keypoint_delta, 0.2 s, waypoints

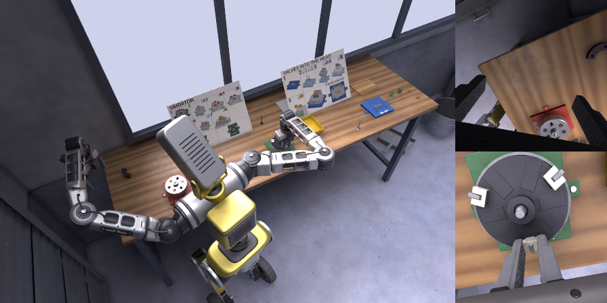R 187 1300 1097, 0 100 0, 91 0 41, 17. L -671 1085 805, 0 100 0, 21 0 98, 110. Base. Camera 1371, -7 77 64, 100 9 0

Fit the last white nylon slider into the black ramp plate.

R500492500492500496508500504 L500501501 B500500500
